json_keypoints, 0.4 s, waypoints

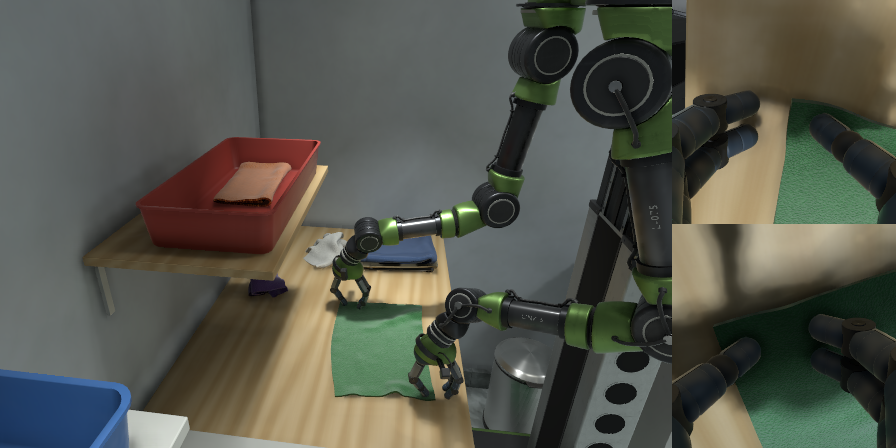R 501 -175 22, -13 0 -99, -98 14 12, 30, tips 0 -23 145, 12 24 147, -12 24 147. L 274 142 21, -11 1 -99, 99 13 -11, 31, tips 0 25 145, 12 -23 147, -12 -23 147. Base. Camera 392 937 806, 13 -89 -43, -99 -14 0
{"right": {"points": [516.3, -174.7, 140.9, 525.7, -178.8, 18.8, 476.8, -171.6, 24.9], "thumb": [0.0, -23.2, 145.0], "index": [11.5, 23.5, 146.5], "middle": [-11.5, 23.8, 146.7]}, "left": {"points": [288.0, 140.6, 140.6, 299.3, 144.8, 18.5, 249.2, 138.2, 24.3], "thumb": [0.0, 24.7, 145.4], "index": [11.5, -23.2, 146.6], "middle": [-11.5, -23.4, 146.5]}, "base": [0.0, 0.0, 0.000]}

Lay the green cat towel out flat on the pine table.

{"right": {"points": [513.2, -177.2, 139.1, 525.8, -181.4, 16.9, 473.2, -173.6, 22.9], "thumb": [0.0, -27.6, 146.1], "index": [11.5, 23.6, 147.1], "middle": [-11.5, 25.1, 146.4]}, "left": {"points": [290.4, 142.8, 140.5, 301.1, 147.1, 18.4, 250.8, 140.4, 24.4], "thumb": [0.0, 24.7, 145.5], "index": [11.5, -23.7, 147.1], "middle": [-11.5, -23.9, 147.0]}, "base": [0.3, 0.0, 0.000]}
